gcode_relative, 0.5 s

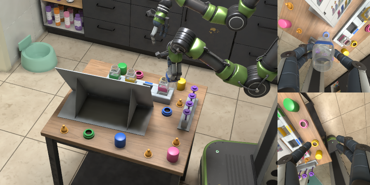R 583 -219 200, 0 0 -100, -50 -87 0, 63, tips 0 -41 145, 12 39 146, -12 39 146. L 509 133 261, 0 0 -100, 31 -95 0, 42, tips 0 29 145, 12 -30 147, -12 -30 147. Base. Camera 578 1404 1299, 4 -74 -68, -99 -10 4

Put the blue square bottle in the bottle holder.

T1 G91 G1 X0.1 Y-0.4 Z-0.1 A0.0 B0.0 C0.0 S62.6
T2 G91 G1 X71.9 Y-95.1 Z-35.0 A0.8 B0.5 C-18.3 S27.3
